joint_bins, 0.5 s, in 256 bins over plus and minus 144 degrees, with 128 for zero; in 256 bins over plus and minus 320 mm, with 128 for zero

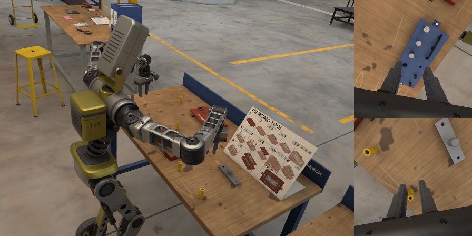R joints 117 77 -111 113 -82 93 -25, 375 -360 190, 0 0 -100, 87 -50 0, 22. L joints 121 66 -115 121 -78 86 -24, 367 270 192, 0 0 -100, -97 -24 0, 39. Torso joints 417. Base. Camera -464 -1156 1032, 53 68 -51, 82 -56 10

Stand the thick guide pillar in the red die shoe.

128 128 128 128 128 128 128 52 130 142 125 121 122 133 108 91 127 128 128 128
